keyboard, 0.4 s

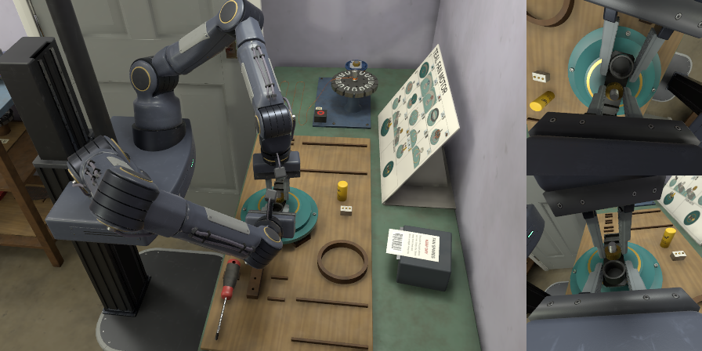R -23 867 855, 14 42 90, 99 0 -16, 37. L -17 853 894, 0 100 -1, -100 0 -1, 29. Base. Camera 958, -4 66 75, 100 6 0

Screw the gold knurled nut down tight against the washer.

R> x10 L> e15 x29
